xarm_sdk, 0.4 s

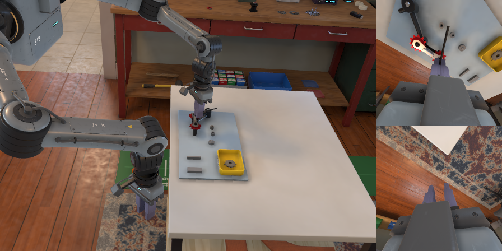R 480 -343 110, 0 0 -100, 81 -59 0, 25. L 577 182 113, 0 0 -100, 58 -81 0, 3. Base. Camera 642 -1099 984, -6 81 -59, 99 13 7
right.set_servo_cartesian([480.3, -343.5, 110.5, 180.0, 0.0, 54.0])
right.set_gripper_position(228)
left.set_servo_cartesian([576.6, 182.3, 113.3, -179.9, 0.1, 35.7])
left.set_gripper_position(30)
base.move(0.0, 0.0, 0.0)

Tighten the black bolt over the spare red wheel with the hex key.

right.set_servo_cartesian([480.1, -343.5, 110.5, 180.0, 0.0, 53.9])
left.set_servo_cartesian([575.0, 182.9, 99.3, -179.9, -0.3, 43.3])
left.set_gripper_position(0)
base.move(-0.1, 0.0, 0.0)
